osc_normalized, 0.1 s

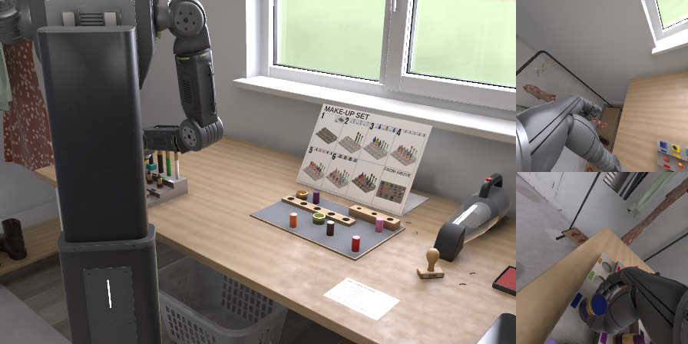R 414 -16 811, -1 0 -100, 80 61 -1, 32, tips 13 16 105, 20 61 106, 6 61 105, -8 34 48, -18 34 44. L 547 32 1351, 0 0 -100, -100 0 0, 81, tips 13 10 103, 18 -89 104, 3 -90 105, -11 -90 102, -24 -88 86. Base. Camera -1330 -223 1511, 92 -12 -36, -13 -99 0

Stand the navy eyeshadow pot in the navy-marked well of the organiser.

[0.000, 0.000, 0.000, 0.000, 0.000, 0.000, 0.58, 0.000, 0.000, 0.000, 0.000, 0.000, 0.000, 0.000, 0.000, 0.000, 0.000, 0.000, 0.000, 0.000, 0.000, 0.000, 0.000, 0.000, 0.000, 0.000, 0.000, 0.000, -1.00, 0.000, 0.000, 0.000, 0.000, 0.000, 0.000, 0.000, 0.000, 0.000, 0.000, 0.000, 0.000, 0.000, 0.000, 0.000, 0.000, 0.000, 0.000]
